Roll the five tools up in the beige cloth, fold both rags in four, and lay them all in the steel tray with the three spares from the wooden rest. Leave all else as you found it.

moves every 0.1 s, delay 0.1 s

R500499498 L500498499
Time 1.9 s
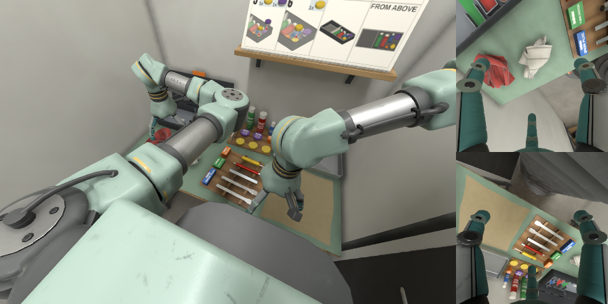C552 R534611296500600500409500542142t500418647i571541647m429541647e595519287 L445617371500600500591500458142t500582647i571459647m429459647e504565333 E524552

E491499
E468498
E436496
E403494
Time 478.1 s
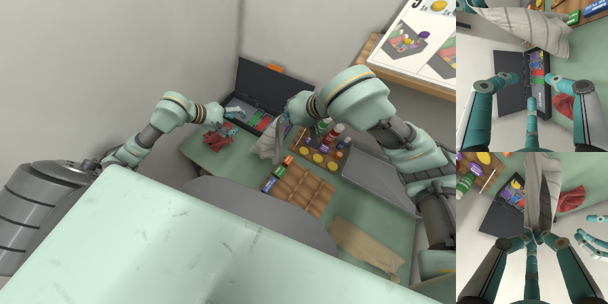C560 R547596339492582557404477518000t500494648i509506648m495503649e609580282 L506613348574558534493557419050t500533647i528483647m472484646e411618302 E522560

hold
hold
hold
hold
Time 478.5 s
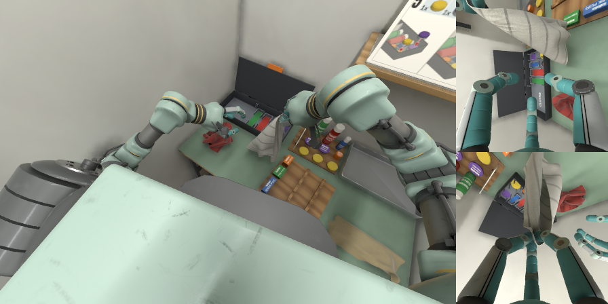C560 R547596339492582557404477518000t500494648i509506648m495503649e609580282 L506613348574558534493557419050t500533647i528483647m472484646e411618302 E522560

hold
hold
hold
hold
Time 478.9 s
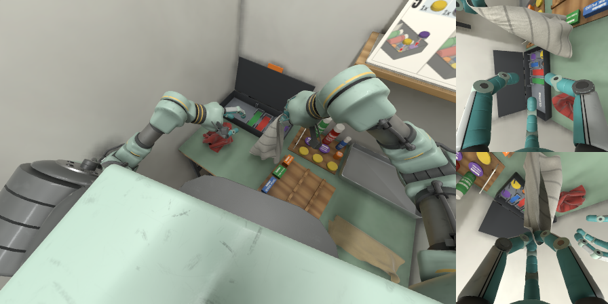C560 R547596339492582557404477518000t500494648i509506648m495503649e609580282 L506613348574558534493558419050t500533647i528483647m472484646e411618302 E522560

hold
hold
hold
hold
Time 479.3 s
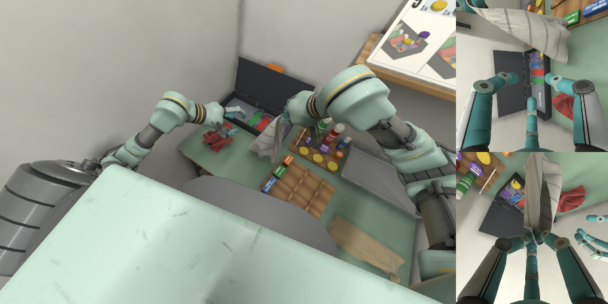C560 R547596339492582557404477518000t500494648i509506648m495503649e609580282 L506613348574558534493557419050t500533647i528483647m472484646e411618302 E522560

hold
hold
hold
hold
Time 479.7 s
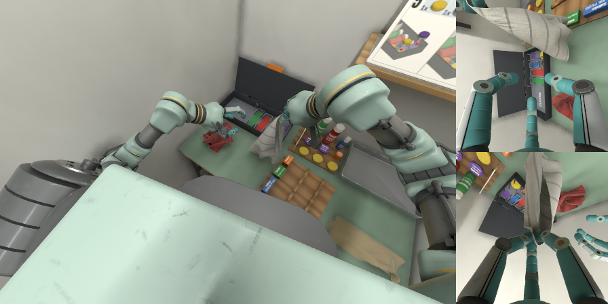C560 R547596339492582557404477518000t500494648i509506648m495503649e609580282 L506613348574558534493557419050t500533647i528483647m472484646e411618302 E522560

hold
hold
R498495501499505504500 L501501499504502500500
R497491503499509508500 L503504499508503500500
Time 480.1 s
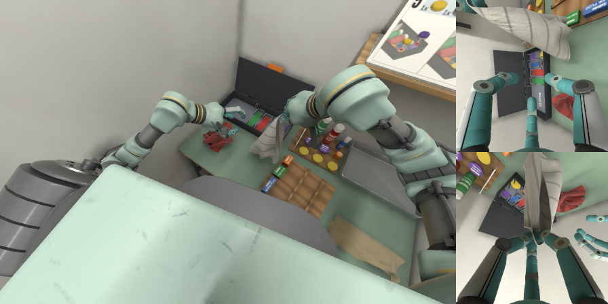C560 R547596339492582557404477518000t500494648i509506648m495503649e609580282 L506613348574558534493557419050t500533647i528483647m472484646e411618302 E522560

R496487504498513511500 L504506498510504500500
R496486504498514512500 L505507497511505501500
R496485504498515512500 L505506497512505501500
R496486505498515512500 L505507497512505501500
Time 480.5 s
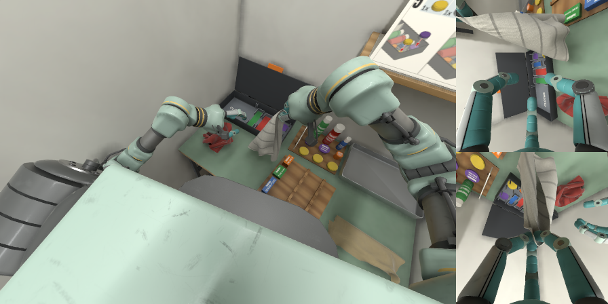C560 R553591340491582557410468531000t500494648i509506649m495503649e615575282 L514613348576555535488565425050t500533647i528483647m472484646e417619300 E522560

R496485506498515512500 L505507497512505501500
R495486506498515512500e495492507 L505507498512505501500
R495486505498515512500t500530479e494493507 L505507498512505501500
R496486505498515512500 L505507498512505501500
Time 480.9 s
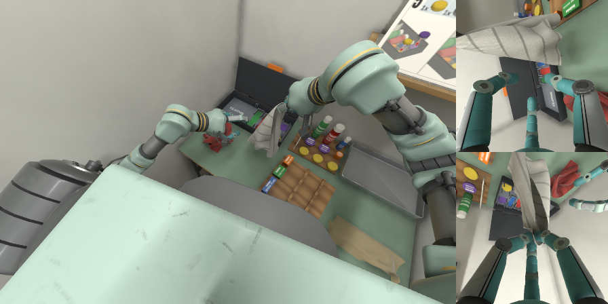C560 R544589342489582556422458546000t500494648i509506649m495503648e608572285 L509617348577551539484574435050t500533647i528483647m472484646e412623293 E522560

R496486505498515512500 L504507497512505501500
R496486505498515512500 L504507497512505501500
R497488506498516512500 L503505497511504501500
R497491506497517512500 L503504497510502501500
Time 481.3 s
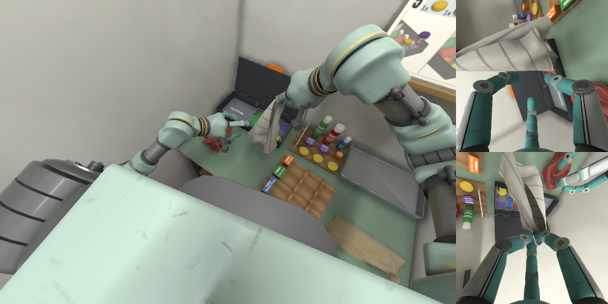C560 R549582345488582556440449561000t500494648i509506649m495503649e613567287 L518619348579546540479583448050t500533647i528483647m472484646e418624290 E522560

R497493507496518513500 L502503496509501502500
R497494507496518513500 L502503496508501502500e505506490
R497494507496518513500 L501502496508501501500e503505490
R498494507496517513500 L501502497508502501500e502505490
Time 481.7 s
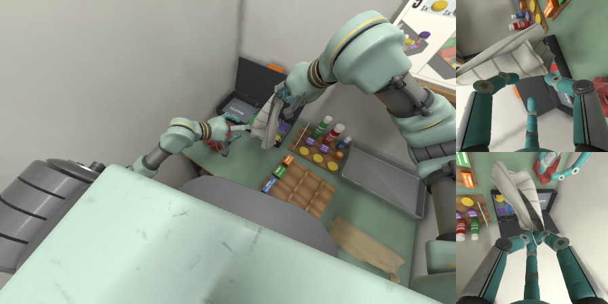C560 R542582348486582555460445573000t500494648i509506649m495502649e606565289 L512622347579543544477587457050t500533647i528483647m472484646e413627284 E522560

R498494507496517512500 L501502497508501501500
R498494508496518512500 L501503496508501501500
R498494508496518513500e493499505 L501503496508501501500
R498494508496518513500 L501503496508501501500
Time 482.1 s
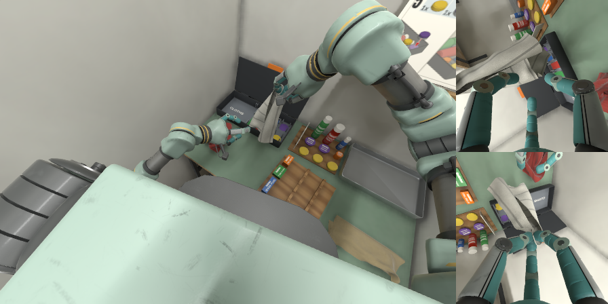C560 R541581350486583554481444581000t500494648i509506649m495502649e605564290 L512623346579540547476590464050t500533647i528483647m472484646e413629281 E522560

R497494507496518513500 L501503497508501502500
R497494507496518513500 L501503497509501502500
R498494507496518512500 L501502497509501501500
R498494507496518512500 L501503496508502501500
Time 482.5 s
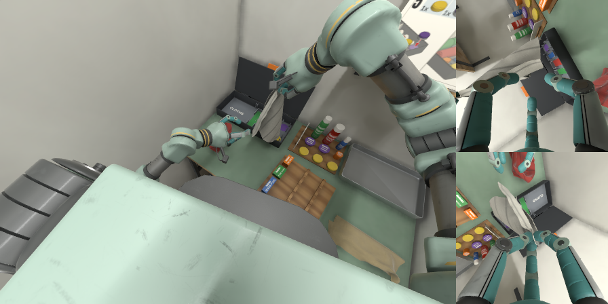C560 R540580353484584553506447585000t500494648i509506649m494502649e603563292 L512624346579537549474593473050t500533647i528483647m472484646e413629278 E522560

R498495506497517512500 L501503496508502501500
R498496505497517511500 L501503497508501501500
R498497505497516510500 L501502497508501501500
R498497505497516510500e494499504 L501502496508501501500
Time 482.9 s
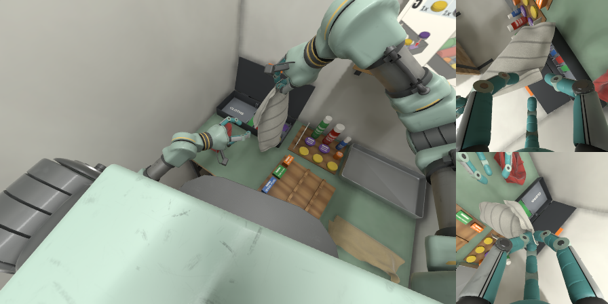C560 R539578356484584552529454584000t500494648i509506649m494502649e602561293 L512625345579533551472594482050t500533647i528483647m472484646e412630275 E522560

R498497504497516510500e494500504 L501502496509501502500
R498498504497517510500 L501503496509501502500
R498498504496517510500 L501503496508501501500
R498498504496517510500 L501503496508501501500
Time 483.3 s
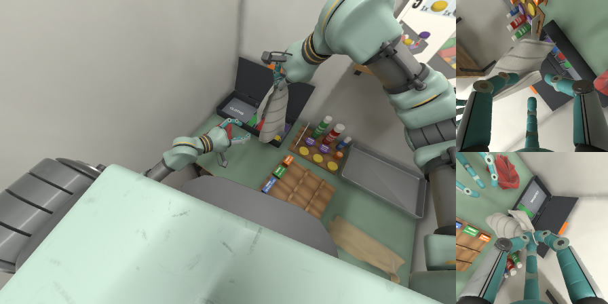C560 R538578358484584552549461578000t500494648i509506649m494502649e601560294 L512626344579529553470595492050t500533647i528483647m472484646e412630272 E522560

R498497504497516510500 L501503497508501501500
R498497504497516510500 L501503497508501501500
R498497504497517510500 L501502497508502501500
R498497504497517510500 L501502496508502501500
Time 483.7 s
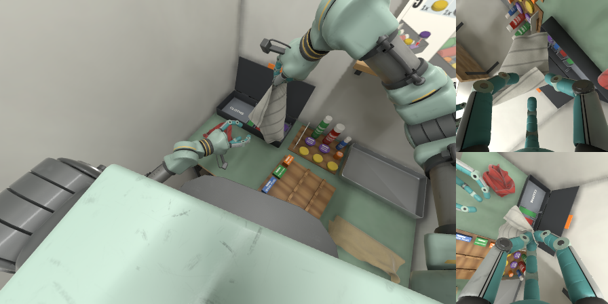C560 R538577360484584551567471568000t500494648i509506649m494502649e600558295 L513627344580526555469595501050t500533647i528483647m472484646e411630270 E522560

R498497504497517510500 L501503497509501502500
R498498504497515510500 L501503497508501501500
R498498502497511507500 L501501497506501501500
hold
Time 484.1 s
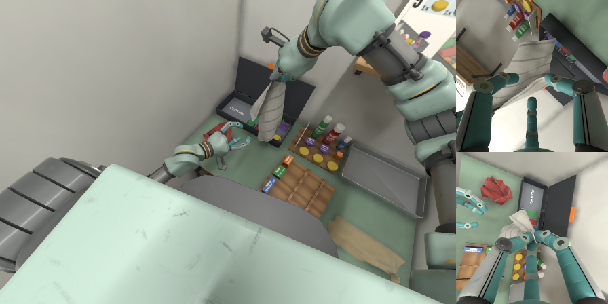C560 R537577362484585551583483554000t500494647i509506649m494502649e599556295 L513629343580521556468594511050t500533647i528483647m472484646e410630269 E522560

hold
hold
hold
hold
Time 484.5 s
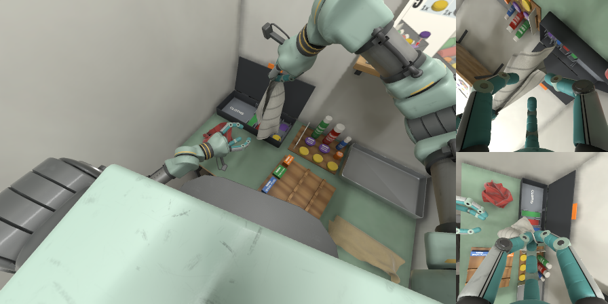C560 R536577362484585550585486551000t500494647i509506649m494502649e598555296 L513629343581521555467594513050t500533647i528483647m472484646e410630269 E522560

hold
R502498498
R502498497e499506500
Re499506500
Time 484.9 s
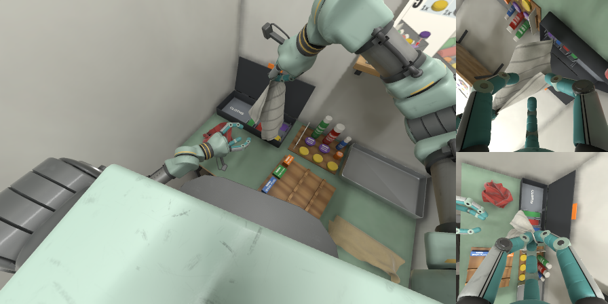C560 R536577362484585550585485551000t500494647i509506649m494502649e598555296 L513629343581521555467594513050t500533647i528483647m472484646e410630269 E522560

hold
R501499498
hold
hold
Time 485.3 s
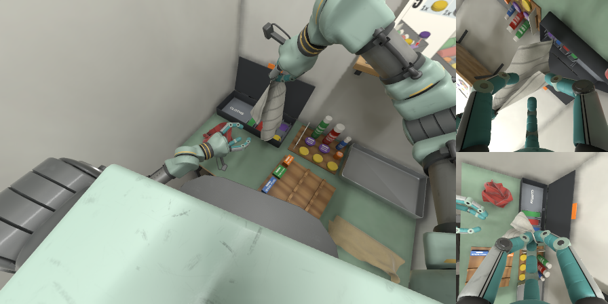C560 R537577362484585550585486551000t500494647i509506649m494502649e598556296 L513629343581521555467594513050t500533647i528483647m472484646e410630269 E522560

hold
hold
hold
hold
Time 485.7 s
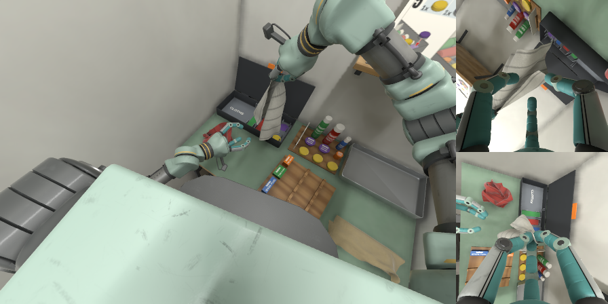C560 R537577362484585550585485551000t500494647i509506649m494502649e598556296 L513629343581521555467594513050t500533647i528483647m472484646e410630269 E522560

hold
hold
hold
hold
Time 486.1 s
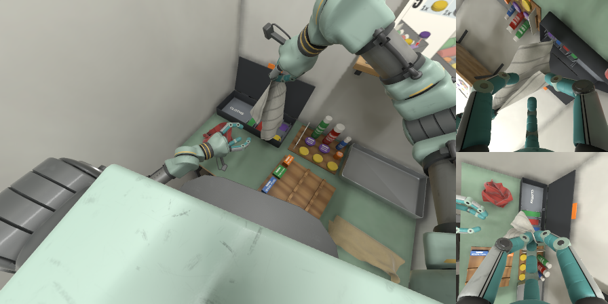C560 R537577362484585550585485551000t500494647i509506649m494502649e598556296 L513629343581521555467594513050t500533647i528483647m472484646e410630269 E522560

hold
hold
hold
hold
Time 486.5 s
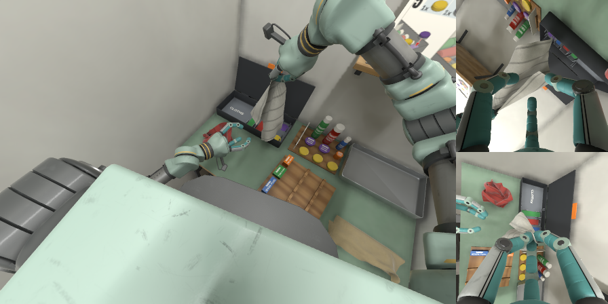C560 R537577362484585550585485551000t500494647i509506649m494502649e598556296 L513629343581521555467594513050t500533647i528483647m472484646e410630269 E522560

hold
hold
hold
hold
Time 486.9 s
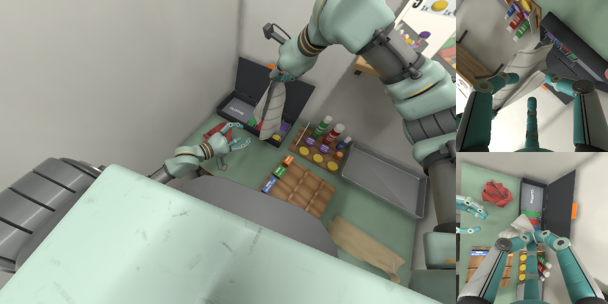C560 R537577362484585550585485551000t500494647i509506649m494502649e598556296 L513629343581521555467594513050t500533647i528483647m472484646e410630269 E522560

hold
hold
hold
hold
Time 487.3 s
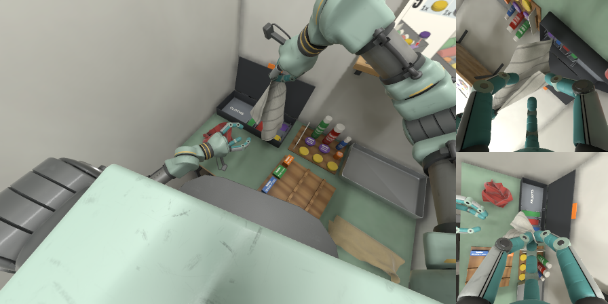C560 R537577362484585550585485551000t500494647i509506649m494502649e598556296 L513629343581521555467594513050t500533647i528483647m472484646e410630269 E522560

hold
hold
hold
hold
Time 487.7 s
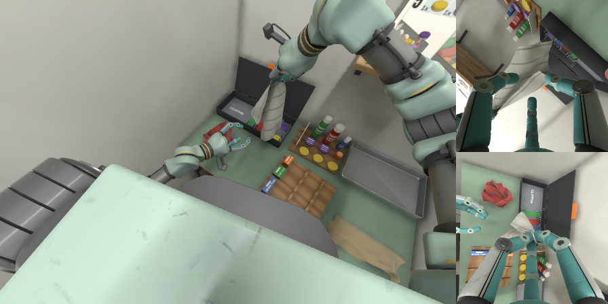C560 R537577362484585550585485551000t500494647i509506649m494502649e598556296 L513629343581521555467594513050t500533647i528483647m472484646e410630269 E522560

hold
hold
hold
hold
